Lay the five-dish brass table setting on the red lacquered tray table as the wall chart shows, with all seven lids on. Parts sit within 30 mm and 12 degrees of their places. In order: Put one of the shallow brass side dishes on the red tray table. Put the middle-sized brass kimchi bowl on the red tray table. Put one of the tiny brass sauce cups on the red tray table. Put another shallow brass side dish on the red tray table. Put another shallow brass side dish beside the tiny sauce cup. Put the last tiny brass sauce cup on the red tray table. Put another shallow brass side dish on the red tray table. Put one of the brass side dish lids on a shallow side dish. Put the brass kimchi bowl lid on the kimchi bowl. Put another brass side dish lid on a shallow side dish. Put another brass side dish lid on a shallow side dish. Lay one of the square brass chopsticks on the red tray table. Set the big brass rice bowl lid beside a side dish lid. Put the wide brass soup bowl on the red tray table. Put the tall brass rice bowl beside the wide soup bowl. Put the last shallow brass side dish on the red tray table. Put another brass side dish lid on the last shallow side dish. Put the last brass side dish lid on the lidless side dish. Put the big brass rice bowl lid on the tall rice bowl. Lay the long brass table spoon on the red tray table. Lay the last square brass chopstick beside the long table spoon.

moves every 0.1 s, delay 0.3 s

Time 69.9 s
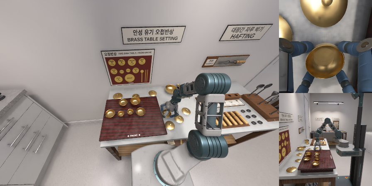C546 R564688367485599499423489563073t500454657i546500658m500546657r454500657e576565326

Rt500505499i491500498m500491498r509500498
R500494500t500508498i487500496m500487497r513500497
R500484500t500509498i485500496m500485497r514500497
R499470500i485500496
R499457500r515500497
R494450501r514500497
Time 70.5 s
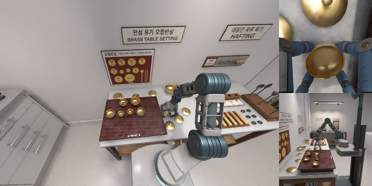C546 R564687366485599498423490563073t500454657i546500657m500546657r454500657e576564324

R485449502
R474453504500499500500
R464459505
R457467506t500508499i487500497m500486497r513500497
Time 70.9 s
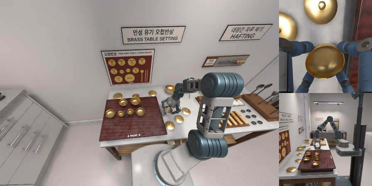C546 R562669367485599499423489563073t500454657i546500657m500546657r454500657e575556313

R453474507499499501500
R450480507499498501500
R448485507
R446489507500499500500t500507499i488500498m500488498r511500498e481503513
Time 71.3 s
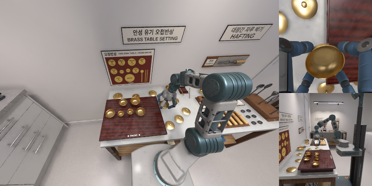C546 R547653369485599499423489563073t500454657i546500657m500546657r454500657e569553309

R445492507500499500500t500506499i489500498m500489498r510500498
R446494507
R446496507500499501500t500505499i490500498m500490498r509500498
R446499507i491500498
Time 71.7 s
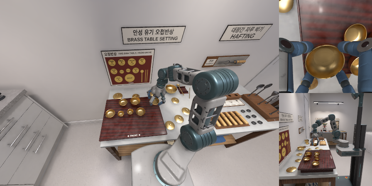C546 R525647372485599498422490561073t500454657i546500657m500546657r454500657e560554314

R446501507501498500500m500491498r508500498
R445503507
R446504507i490500498m500490498r509500498
R447506507500499501500
